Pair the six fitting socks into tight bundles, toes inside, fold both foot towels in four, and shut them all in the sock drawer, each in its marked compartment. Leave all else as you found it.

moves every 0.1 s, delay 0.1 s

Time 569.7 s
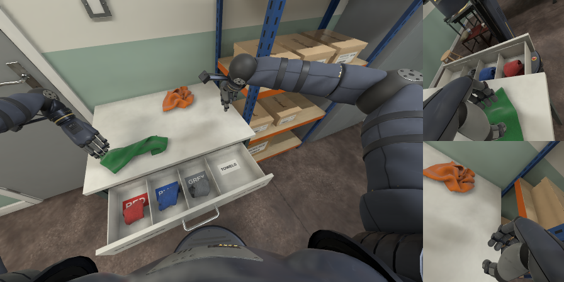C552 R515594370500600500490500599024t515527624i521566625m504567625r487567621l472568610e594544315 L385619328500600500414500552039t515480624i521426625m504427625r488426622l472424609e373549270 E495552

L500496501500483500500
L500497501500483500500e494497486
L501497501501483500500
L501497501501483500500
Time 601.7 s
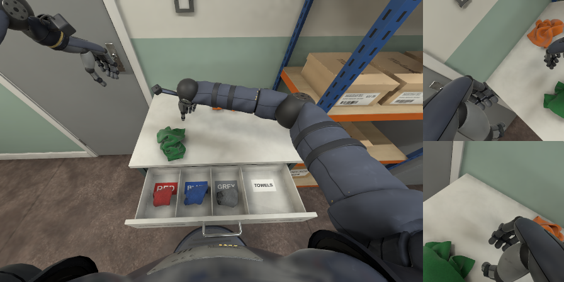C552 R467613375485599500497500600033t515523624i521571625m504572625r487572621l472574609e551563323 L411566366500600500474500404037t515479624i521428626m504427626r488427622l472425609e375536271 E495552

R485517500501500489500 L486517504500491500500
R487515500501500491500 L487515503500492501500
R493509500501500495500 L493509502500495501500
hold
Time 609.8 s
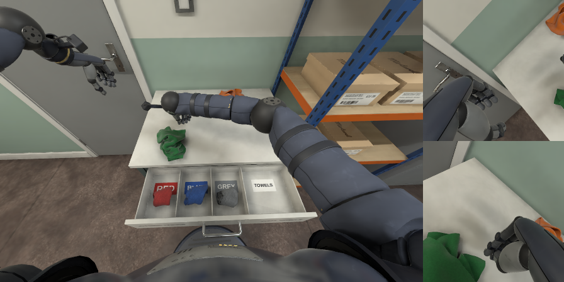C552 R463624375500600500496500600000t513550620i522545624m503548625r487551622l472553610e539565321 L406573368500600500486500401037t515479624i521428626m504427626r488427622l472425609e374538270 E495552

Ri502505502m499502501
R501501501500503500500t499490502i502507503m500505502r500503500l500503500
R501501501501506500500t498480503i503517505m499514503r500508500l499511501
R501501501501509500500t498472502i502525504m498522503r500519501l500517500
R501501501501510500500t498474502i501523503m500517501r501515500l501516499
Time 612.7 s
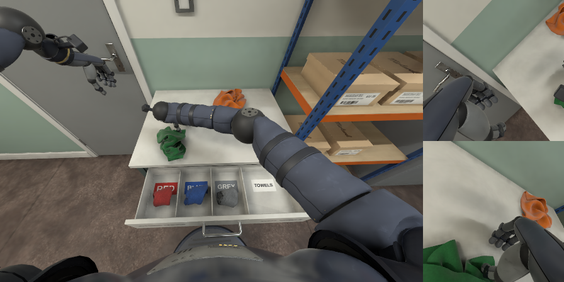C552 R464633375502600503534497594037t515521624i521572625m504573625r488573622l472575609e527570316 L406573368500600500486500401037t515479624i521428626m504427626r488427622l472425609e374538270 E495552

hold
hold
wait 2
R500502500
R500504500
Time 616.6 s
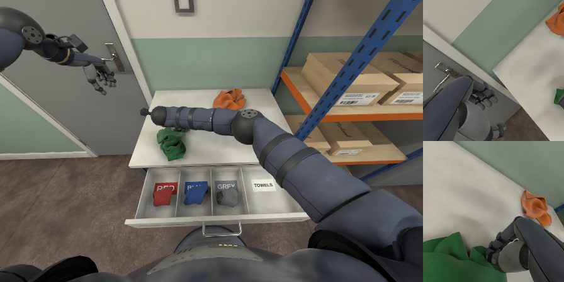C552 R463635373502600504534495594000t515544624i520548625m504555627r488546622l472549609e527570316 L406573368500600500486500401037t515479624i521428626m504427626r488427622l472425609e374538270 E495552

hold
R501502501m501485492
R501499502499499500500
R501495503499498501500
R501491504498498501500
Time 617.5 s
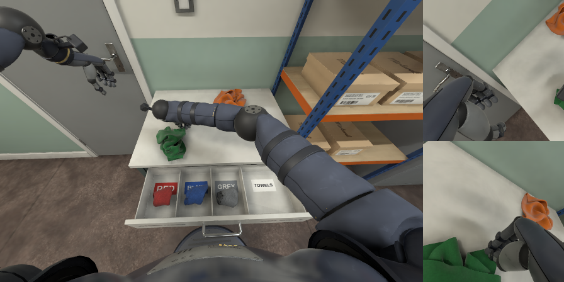C552 R463629375500600502531498595000t512550621i521547624m501555627r488546622l472549609e529567317 L406573368500600500486500401037t515479624i521428626m504427626r488427622l472425609e374538270 E495552

R502489504t507527484
R502490503
R501491502
R501495501
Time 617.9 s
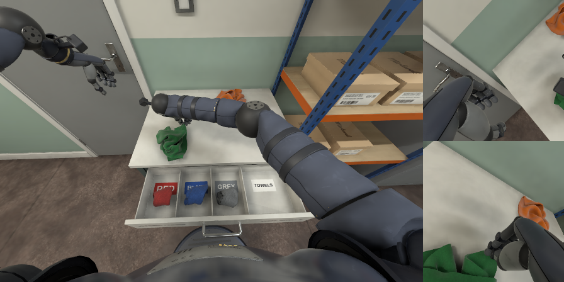C552 R464625376500600502531498595000t512550621i522546624m501555627r488546622l472549609e529565318 L406573368500600500486500401037t515479624i521428626m504427626r488427622l472425609e374538270 E495552

hold
R500500500
hold
R500499500
R502495501500499500500
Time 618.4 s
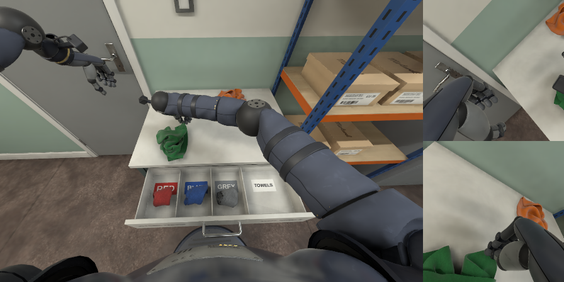C552 R464624377500600502531498595000t512550621i522546624m501555627r488546622l472549609e529564318 L406573368500600500486500401037t515479624i521428626m504427626r488427622l472425609e374538270 E495552

R503491502
R504489503500499500500
R505488502499498500500
R506488502499498500500
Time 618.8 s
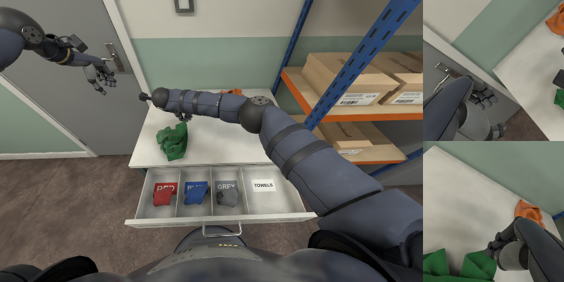C552 R466619378501600501528499596000t512550621i522546624m501555627r488546622l472549609e532562319 L406573368500600500486500401037t515479624i521428626m504427626r488427622l472425609e374538270 E495552

R506488503
R506487503500498500500
R506486503
R506486503499498500500
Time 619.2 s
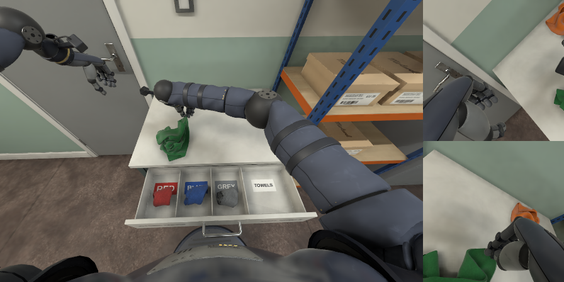C552 R468614379500600501526499597000t512550621i522547624m501555627r488546622l472549609e535559321 L406573368500600500486500401037t515479624i521428626m504427626r488427622l472425609e374538270 E495552

R507486503499498500500
R508486503500498500500
R507485503500498500500
R508485503
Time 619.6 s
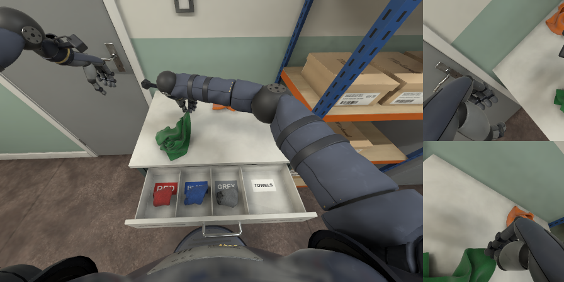C552 R471608380501600501523499597000t512550621i522547624m501555627r488546622l472549609e539555322 L406573368500600500486500401037t515479624i521428626m504427626r488427622l472425609e374538270 E495552

R508486503499499500500
R509486503
R510485504
R509485503
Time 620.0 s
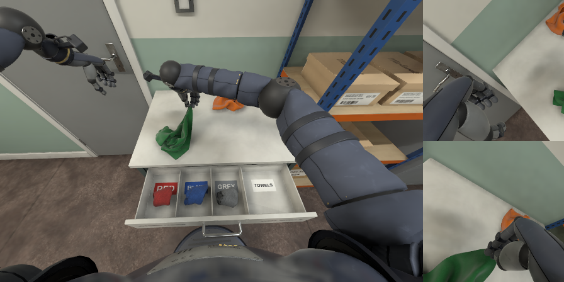C552 R475601382501600500522500598000t512550621i522547624m501555627r488546622l472549609e543552323 L406573368500600500486500401037t515479624i521428626m504427626r488427622l472425609e374538270 E495552

R509486503
R510486503
R510486503
R510486503
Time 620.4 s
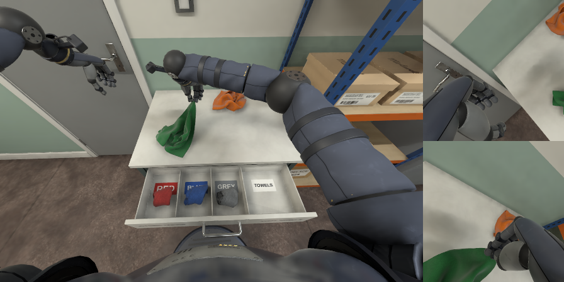C552 R479595383501600500522500598000t512550621i522547624m501555627r488546622l472549609e547548323 L406573368500600500486500401037t515479624i521428626m504427626r488427622l472425609e374538270 E495552

R511487503
R511487503e511498500
R511488503
R510489502
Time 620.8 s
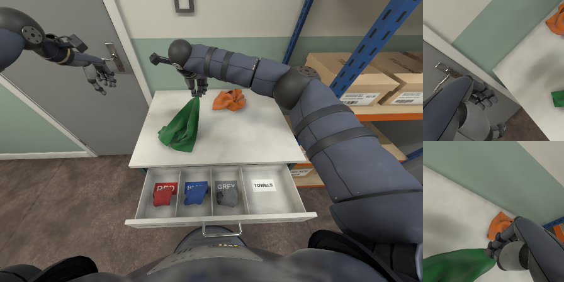C552 R484590385501600500522500598000t512550621i522547624m501555627r488546622l472549609e551547323 L406573368500600500486500401037t515479624i521428626m504427626r488427622l472425609e374538270 E495552

R509488502
R510489503
R510489502
R510490502
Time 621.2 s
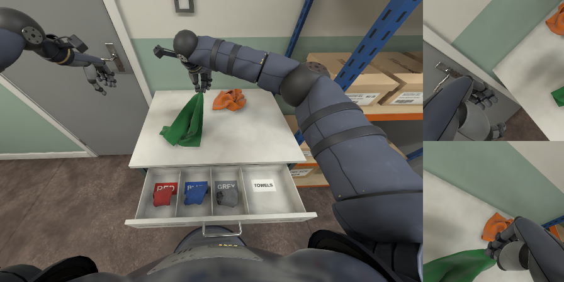C552 R488585386501600500522500598000t512550621i522547624m501555627r488546622l472549609e554544323 L406573368500600500486500401037t515479624i521428626m504427626r488427622l472425609e374538270 E495552

R509491502
R508492502
R507492501
R505495501
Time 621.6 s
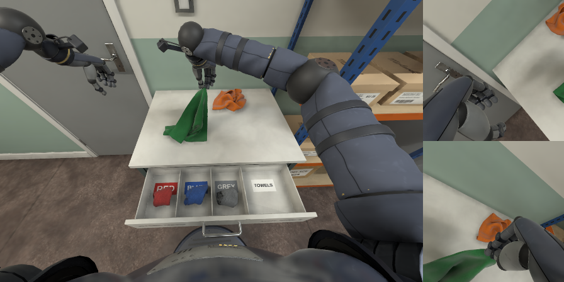C552 R492581386501600500522500598000t512550621i522547624m501555627r488546622l472549609e557542323 L406573368500600500486500401037t515479624i521428626m504427626r488427622l472425609e374538270 E495552

hold
hold
hold
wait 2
R503502501500499501500 L508503498
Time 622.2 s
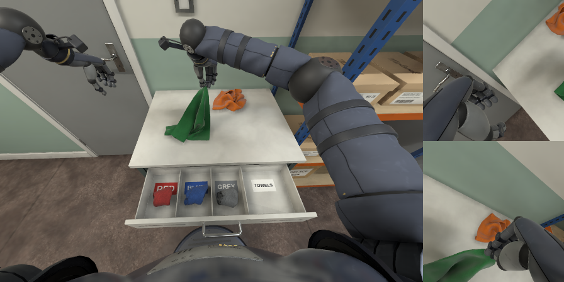C552 R492581387501600500522500598000t512550621i522547624m501555627r488546622l472549609e557542323 L406573368500600500486500401037t515479624i521428626m504427626r488427622l472425609e374538270 E495552

R506505503500498501500 L515507496500499500500e500498499
R509507505500498500500 L519509495500498500500e501498501
R509507505500498500500 L520509495e501499501
R508508505500498500500 L521511494500498499500
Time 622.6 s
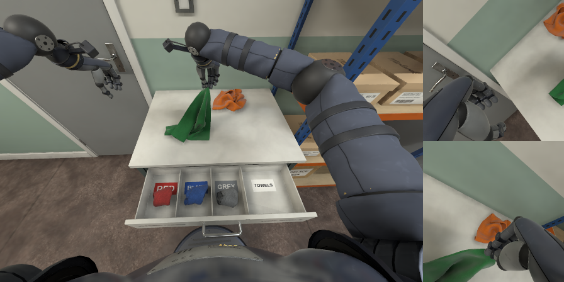C552 R495583388500600500519500598000t512550621i522547624m501555627r488546622l472549609e560544323 L413577366500600500488500401037t515479624i521428626m504427626r488427622l472425609e374537270 E495552

R508509505501497500500 L521512494
R509510505501497500500 L522513494500498500500
R510510505500498500500 L523513494500498500500
R509511505500497501500 L524513494500498500500
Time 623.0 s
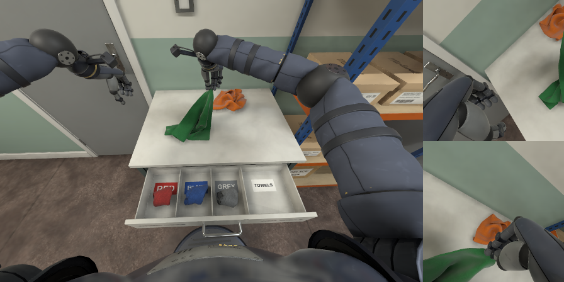C552 R499587391500600500515500599000t512550621i522547624m501555627r488546622l472549609e564546323 L423582364500600500491500400037t515479624i521428626m504427626r488427622l472425609e375538272 E495552

R509512505500497501500 L524514494500498500500
R509512505500497500500 L524515494500498500500
R509512505500497500500 L524516494500498500500
R509513505500497500500 L524517494500498500500e507498510
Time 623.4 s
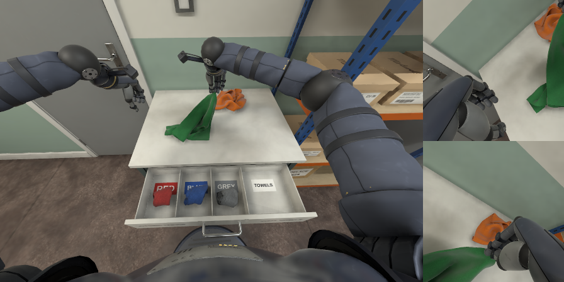C552 R503593393499600500511500599000t512550621i522547624m501555627r488546622l472549609e568549323 L433589361500600500495500400037t515479624i521428626m504427626r488427622l472425609e378539276 E495552

R509513505500497500500 L523517494499498500500e508498511
R509513505500497500500 L523516494500498500500
R508513505500496500500 L523516494500498500500
R507514504500496500500 L522517494500498500500
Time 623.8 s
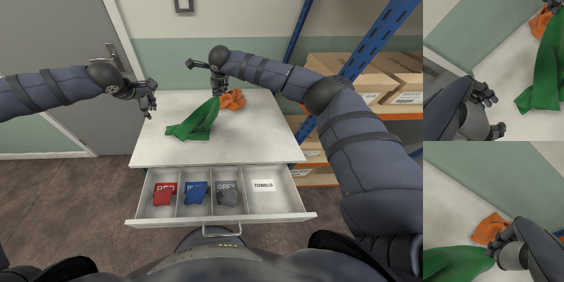C552 R506599395500600500505500600000t512550621i522547624m501555627r488546622l472549609e571552323 L444596359500600500498500400037t515479624i521428626m504427626r488427622l472425609e381540281 E495552

R507514504500497500500 L520517495500498500500
R507513504501497500500 L520517496500498499500
R507513504501497500500 L519516496500498500500
R506513503500497500500 L518516495500498500500
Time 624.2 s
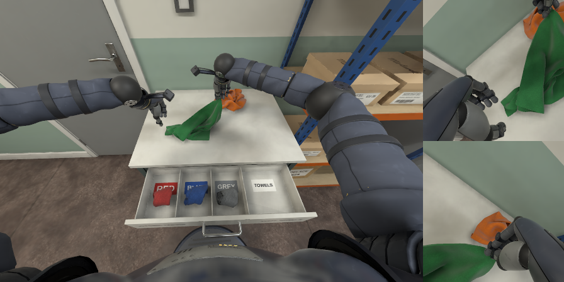C552 R509605397500600501500499600000t512551621i522547624m501555627r488546622l472549609e574556322 L452604357500600500501500400037t515479624i521428626m504427626r488427622l472425609e386543287 E495552

R505512503500497500500 L517515496500498500500
R505511503500497500500 L515514497500498500500
R504510502 L513512497
R503506501500499501500 L509507498e505500505
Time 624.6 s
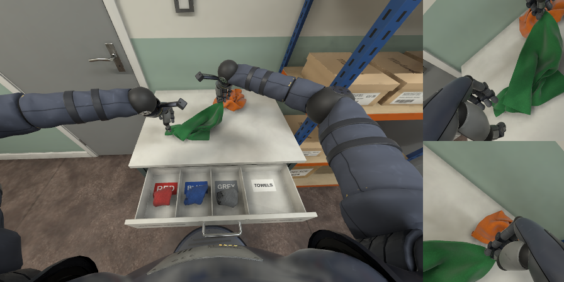C552 R511610398500600500496500600000t512551621i522547624m501555627r488546622l472549609e575558322 L459610355500600500504500400037t515479624i521428626m504427626r488427622l472425609e390546291 E495552

R501502500 L503502499
hold
hold
hold
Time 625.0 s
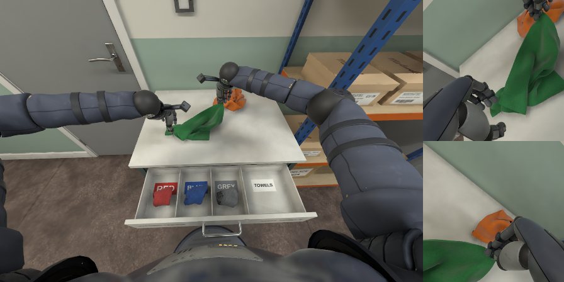C552 R512611399499600500496499600000t512551621i522547624m501555627r488546622l472549609e576559322 L460610355500600500504500400037t515479624i521428626m504427626r488427622l472425609e391545292 E495552

hold
L500500500
L499500500
hold
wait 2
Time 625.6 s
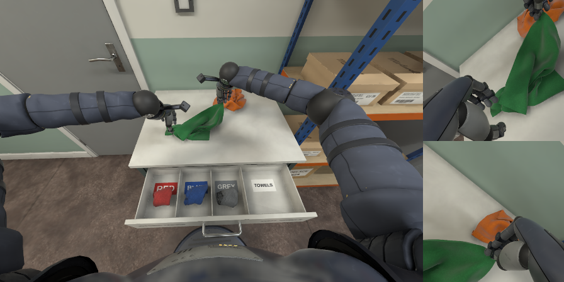C552 R512611399499600500496499600000t512551621i522547624m501555627r488546622l472549609e576559322 L460610355500600500504500400037t515479624i521428626m504427626r488427622l472425609e390545292 E495552

R500500500500498499500 L499502504498497500500
R500499500500495499500 L497503508497494499500
R500500500500494500500 L496503511496493499500
R500500500500494500500 L496504513495492499500
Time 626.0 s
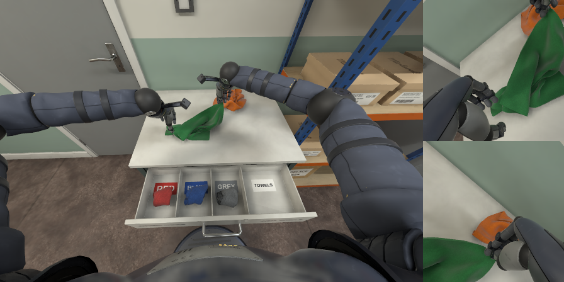C552 R512611399500600500490500600000t512551621i522547624m501555627r488546622l472549609e576558321 L458612358501600496511496401037t515479624i521428626m504427626r488427622l472425609e392546294 E495552

R500500500500493500500 L496504514495491499500
R501499500500493500500 L495504514495491499500
R501500500500493500500 L494505514495491499500
R500500500499493500500 L494505514495491499500
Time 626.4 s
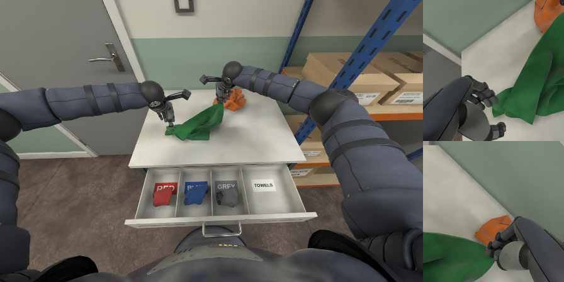C552 R512610399500600501480499598000t512551621i522547624m501555627r488546622l472549609e578559321 L456614364504599488524487404037t515479624i521428626m504427626r488427622l472425609e396547297 E495552

R500500500499493500500 L495504514495491498500
R500500499500493500500 L495504514495491498500
R501500499500493500500 L495504513495491499500e511500507
R500500500500493500500 L495504512495491500500
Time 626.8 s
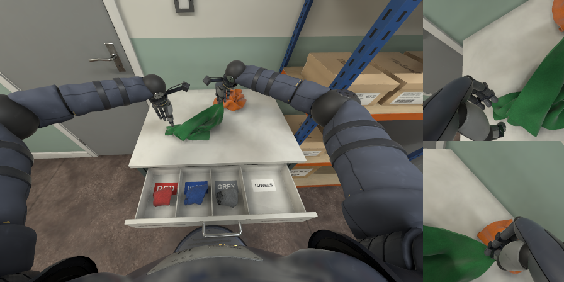C552 R512611398500600500469500595000t512551621i522547624m501555627r488546622l472549609e579559321 L454616370509598481537479409037t515479624i521428626m504427626r488427622l472425609e401548300 E495552

R500500500500494500500 L496504512496492499500
R500500500500495500500 L496504510497494499500
L497502506498497500500
R500499500500499500500t507524486
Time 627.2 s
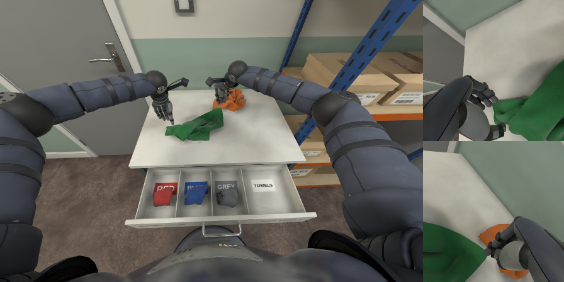C552 R512611399500600500462500593000t513553620i522546624m502552626r488546622l472549609e579560320 L452618374512597477544474414037t515479624i521428626m504427626r488427622l472425609e405550303 E495552

hold
R500500499
Rt504508496i498494497m503493496r500504500l500504500
Rt504507497m503493497
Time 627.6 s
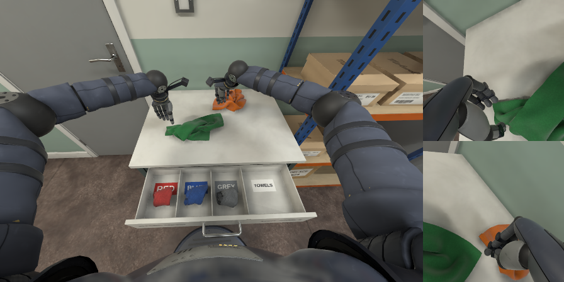C552 R512611398500600500462500592000t513553621i521547624m502552626r488547622l472550609e579560321 L452618374512597477544474414037t515479624i521428626m504427626r488427622l472425609e405550303 E495552

Rt504510495i499492496m502492496
Rt504512494i500492497m501492496
Rt502505496i501497499m500494497
Rt500497499i500501500m500496498
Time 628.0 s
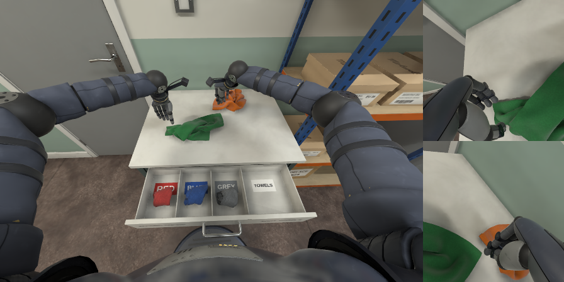C552 R512611398500600500462500593000t514552621i523547624m503553626r488550622l472553609e579560321 L452618374512597477544474414037t515479624i521428626m504427626r488427622l472425609e405550303 E495552

Rt499493501i500503501m500497499
Rt500495501 L501500499499499499500
Rt499496501i501503501 L503500499498497498500
Rt499496501i501503501 L505500500496496497500
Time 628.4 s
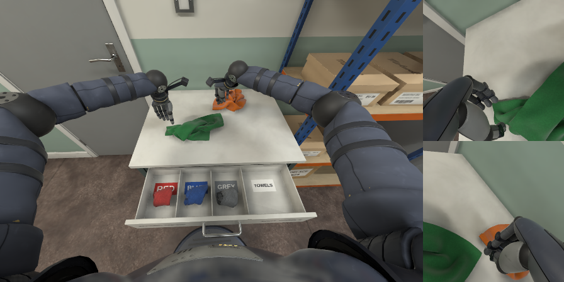C552 R512611398500600500462500593000t513549620i523547624m503551626r488550622l472553609e579560321 L453618374514596476546472416037t515479624i521428626m504427626r488427622l472425609e406550303 E495552

L505501500495495496500
Rt499496501i502504502 L505502500494494496500
L505503500494493496500
L506504500494493496500
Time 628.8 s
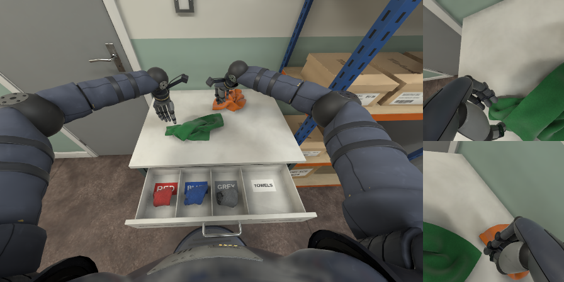C552 R512611398500600500462500593000t513549620i524548625m503551626r488550622l472553609e579560321 L456618373522593469551462423037t515479624i521428626m504427626r488427622l472425609e409552305 E495552

Rt498496500 L505504499493493495500
L505505499493493495500
Ri502504501 L504506499494493496500
Rt498496501 L503507500495493496500
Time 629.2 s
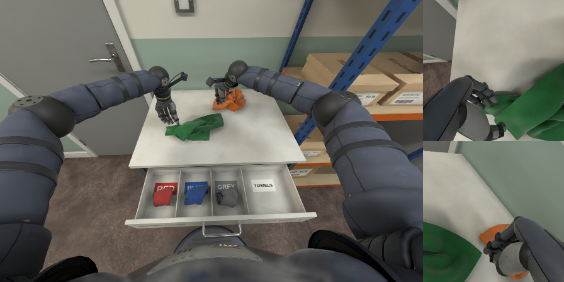C552 R512611398500600500462500593000t513547619i525550625m503550625r488550622l472553609e579560321 L458620373532587463556451433037t515479624i521428626m504427626r488427622l472425609e412555306 E495552

L503508499495495496500
Rm501500500 L503510499496496498500
Rt497498501i499499500 L502512498
Ri498499500 L501512498
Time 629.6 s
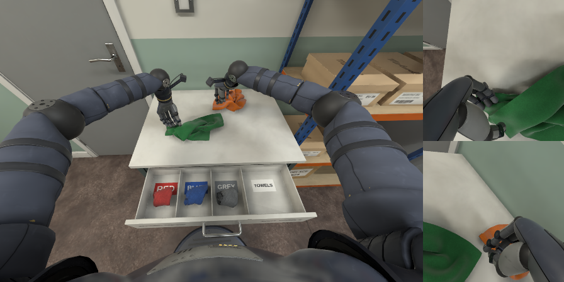C552 R512611398500600500462500593000t514546620i526552626m504550625r488550622l472553609e579560321 L460625372537584460558446439037t515479624i521428626m504427626r488427622l472425609e414558307 E495552

Ri497498500 L501507498
hold
Ri499498499
hold
L500500500
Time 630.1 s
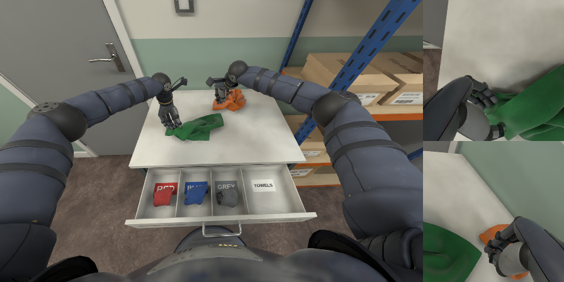C552 R512611398500600500462500593000t514546620i523551626m504550626r488550622l472553609e579560321 L460627372537584461558446439037t515479624i521428626m504427626r488427622l472425609e414559307 E495552

L502501498500500499500
L503502496
L504502495500501500500e498497499
L505501495500501500500
L506499495
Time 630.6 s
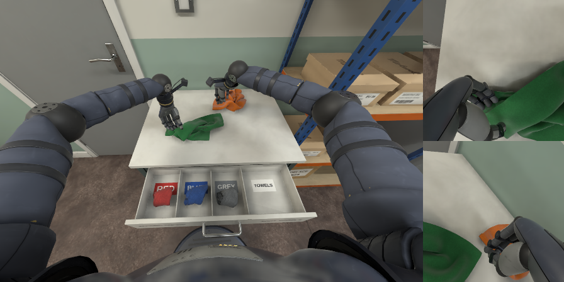C552 R512611398500600500462500593000t514546620i523551626m504550626r488550622l472553609e579560321 L461627370537584460557446439037t515479624i521428626m504427626r488427622l472425609e414558307 E495552

Rt497498500 L505499494
L505499494
L505499494
L505498494
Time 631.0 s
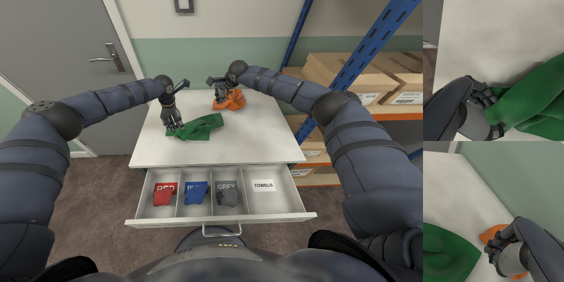C552 R512611398500600500462500593000t514546620i523551626m504550626r488550622l472553609e579559321 L464627368538584460557445439037t515479624i521427626m504427626r488427622l472425609e413558307 E495552

L505498495
L505498496
L503499496
hold
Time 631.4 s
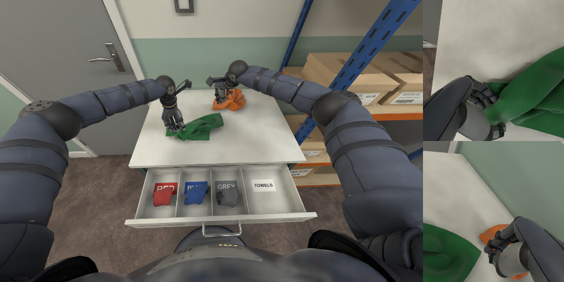C552 R512611398500600500462500593000t514546620i523551626m504550625r488550622l472553609e579559321 L466626366537584460557445439037t515479624i521427626m504427626r488427622l472425609e412557306 E495552

Ri499498500
hold
L501500500
hold
L501500499502500502500
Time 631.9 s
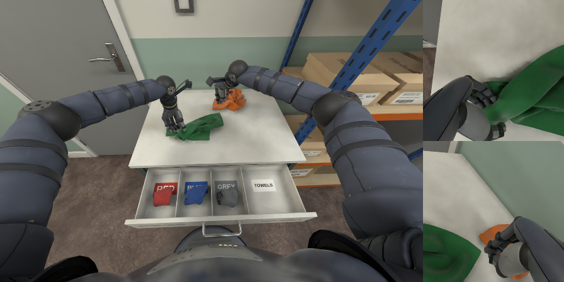C552 R512611398500600500462500593000t513545620i523551626m504550625r488550622l472553609e579559321 L466626365537584460557445439037t515479624i521427626m504427626r488427622l472425609e412557306 E495552

L502501498504500504500
L502501498505500505500
L502501497506500505500
L502501497506500505500
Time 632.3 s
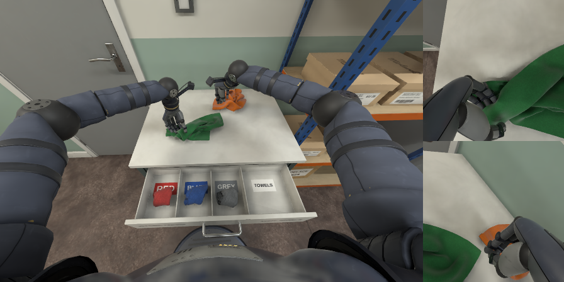C552 R512611398500600500462500593000t513545620i523551626m504550625r488550622l472553609e579559321 L467627365532588465560453436037t515479624i521427626m504427626r488427622l472425609e412556306 E495552

L502502498506500505500
Ri499498499 L502503498506500506500
L502502497506500506500
L503502497506500506500
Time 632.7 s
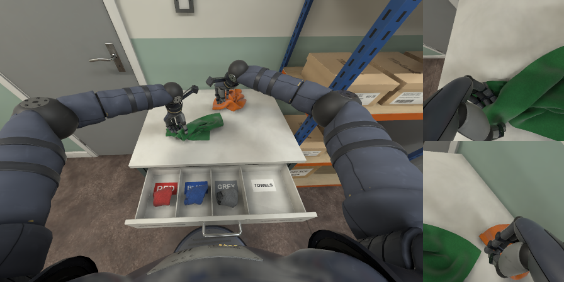C552 R512611398500600500462500593000t513545620i523550626m504550625r488550622l472553609e579559321 L467628364525593474564464432037t515479624i521427626m504427626r488427622l472425609e412555306 E495552

L503502498505500505500e506494503
L502502498505499505500
L501501498504499504500
hold
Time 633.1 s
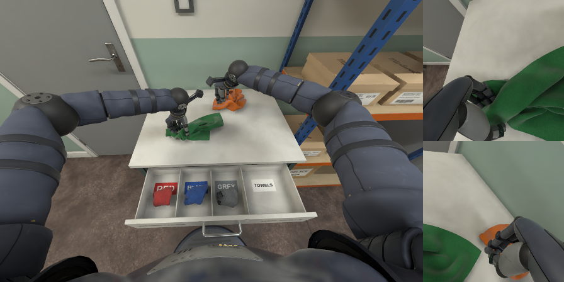C552 R512611398500600500462500593000t513545620i522551626m504550625r488550622l472553609e579559321 L468629364518597482567475430037t515479624i521427626m504427626r488427622l472425609e414553307 E495552

hold
hold
hold
hold
L500500500501500501500t500496501i500506500m500506500r500505500l500505500
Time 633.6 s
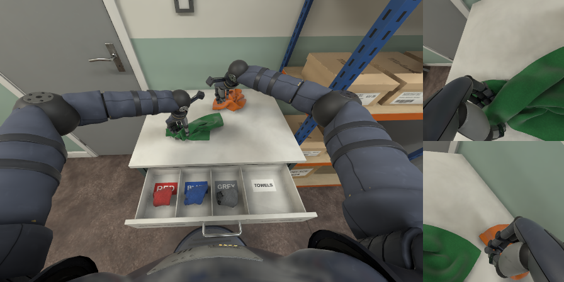C552 R512611398500600500462500593000t513545620i522551626m504550625r488550622l472553609e579559321 L468629364517597482567476430037t515479624i521427626m504427626r488427622l472425609e414553307 E495552

L499501501
L499501501501500501500t500495500i500506500m500506500r500505500l500505500
L499501501502500501500t500494500i500506500m500506500r500505500l500505500
L499501501502500502500t500494500i500506500m500506500r500505500l500505500
